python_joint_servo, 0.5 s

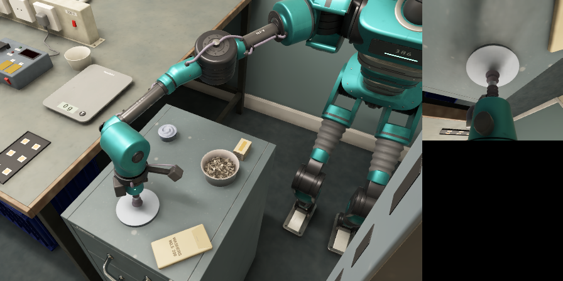R joints 115 39 -103 24 -76 73 -151, 606 -411 22, 7 -3 -100, 70 71 3, 40. Torso joints 317. Camera 893 -50 700, -58 -33 -74, -48 88 -1
arm.servo_j([2.001, 0.680, -1.799, 0.413, -1.335, 1.276, -2.638])
arm.gripper.move(0.040)
torso.move(0.317)

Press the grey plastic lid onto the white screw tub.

arm.servo_j([1.973, 0.663, -1.792, 0.383, -1.327, 1.257, -2.652])
arm.gripper.move(0.000)
